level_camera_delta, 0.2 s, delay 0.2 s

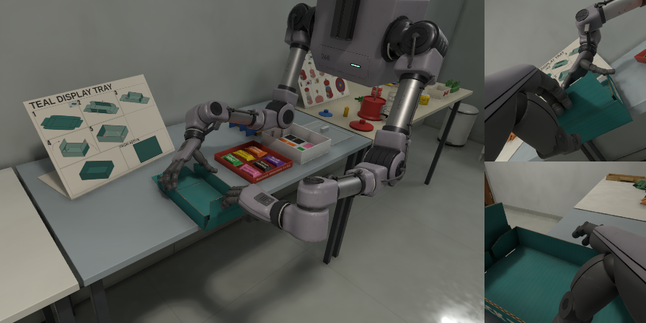R -106 573 875, 36 83 -41, -68 -7 -73, 96, tips 15 -38 106, 29 132 105, 5 133 105, -19 133 102, -45 127 79. L 25 545 716, -49 77 41, 58 64 -49, 38, tips 15 -20 124, 23 -73 125, 5 -73 125, -13 -74 122, -34 -74 109. Base. Camera 1378, 3 49 87, 100 -6 0

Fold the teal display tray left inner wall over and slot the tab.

R502504500499500500500t499500499i499500501m500500501r500499500l500500498 L498499504500501500501t500500500i500500500m500500500r500499500l500500500 B500500500
